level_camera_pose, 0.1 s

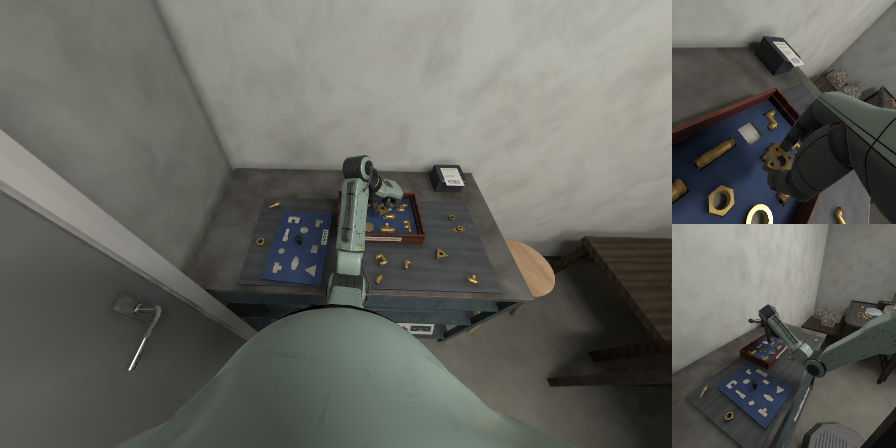R 177 640 565, 2 100 0, 95 -2 31, 17, tips 19 32 148, 20 81 150, 8 54 76, -13 51 68. Base. Camera 1544, 0 80 60, 100 0 0
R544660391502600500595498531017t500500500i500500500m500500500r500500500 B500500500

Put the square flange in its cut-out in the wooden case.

R548661398502600500599498516002t501515497i502485496r500499500
